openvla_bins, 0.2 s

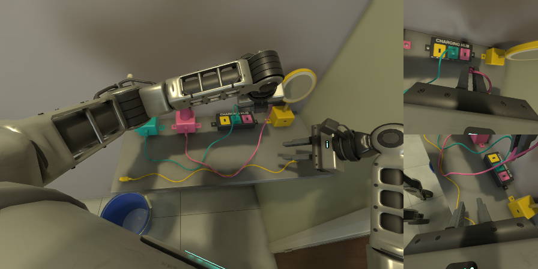R 248 47 495, -56 16 81, 16 -94 30, 28. L 167 -86 536, 22 17 96, 97 -12 -20, 10. Base. Camera 514, 0 -61 -79

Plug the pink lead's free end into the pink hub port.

134 132 130 141 145 107 65 131 115 137 132 102 132 0 128 128 128
